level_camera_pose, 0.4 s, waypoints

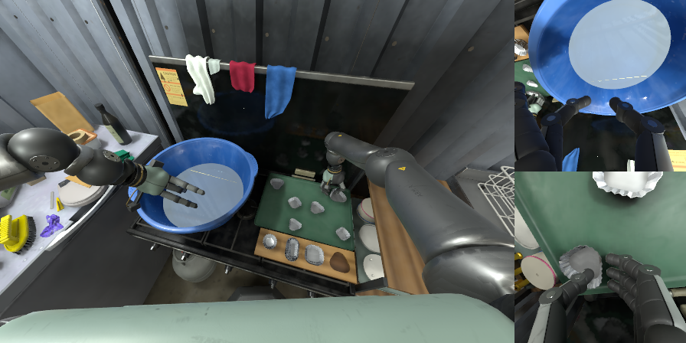R 384 741 486, 22 97 -13, -83 25 51, 18, tips 0 -18 144, 23 17 147, 0 18 147, -23 18 146. L -266 472 334, 26 87 42, -84 -1 54, 27, tips 0 23 145, 23 -102 129, 0 -21 146, -23 -103 129. Base. Head -2 50. Camera 1477, 0 77 64, 100 0 0
R596685372522597487417525551018t500500500i500500500m500500500r500500500 L434618333526587542416499554027t500500500i500500500m500500500r500500500 B500500500 E500500

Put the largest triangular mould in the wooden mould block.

R597688371523596486418527550015t500502500i500498500m500499500r500499500
